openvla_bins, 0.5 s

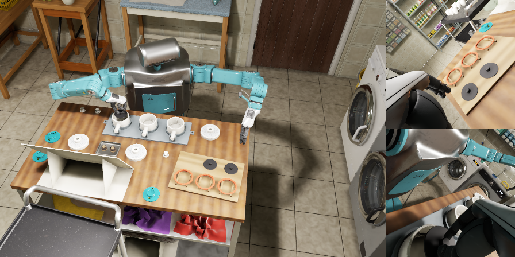R -384 -89 1914, -2 70 71, 98 -12 15, 4, tips 16 33 124, 16 59 125, 7 45 62. L 251 24 1748, -2 70 71, 34 -67 66, 96, tips 15 11 123, 21 -105 125, 4 -105 125. Base. Camera 1418, 2 -70 -72

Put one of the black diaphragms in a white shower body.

124 130 132 128 126 126 0 128 128 128 128 128 128 128 128 128 128 128 128 128 128 128 255 128 128 128 128 128 128 128 128 128 128 128 128
